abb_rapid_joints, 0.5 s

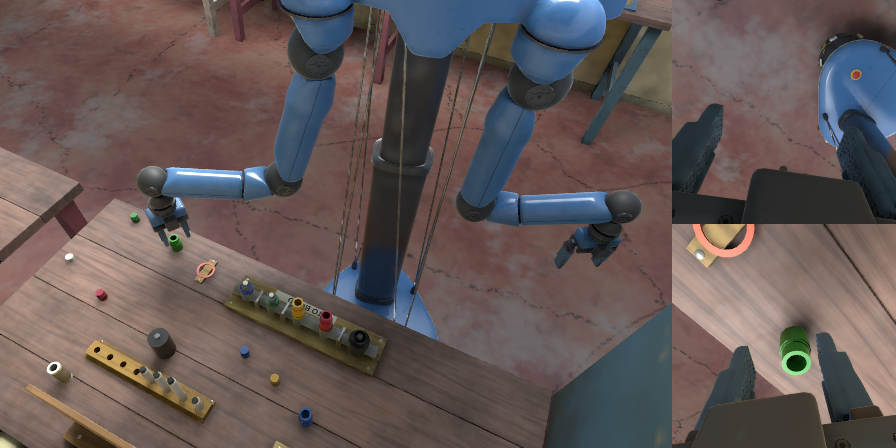R joints 72 7 93 1 -101 -114, 208 -596 82, 1 1 -100, 68 -73 0, 51. L joints 85 -9 122 0 -113 -70, 105 500 142, 0 0 -100, 26 -97 0, 94. Torso joints 835. Base. Camera 884 -41 1135, -61 -9 -79, -18 98 3
T_ROB_R: MoveAbsJ [71.8,7.4,93.1,0.5,-100.9,-114.5], vmax, fine, tool0;
T_ROB_R: g_MoveTo 51.3;
T_ROB_L: MoveAbsJ [85.0,-9.2,122.3,0.2,-113.0,-69.9], vmax, fine, tool0;
T_ROB_L: g_MoveTo 94.0;
Set_torso [834.7];
Set_base [0.0,0.0,0.0];

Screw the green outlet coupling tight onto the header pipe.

T_ROB_R: MoveAbsJ [73.5,10.1,88.5,0.1,-98.8,-120.3], vmax, fine, tool0;
T_ROB_L: MoveAbsJ [85.0,-9.3,122.4,0.2,-112.9,-69.8], vmax, fine, tool0;
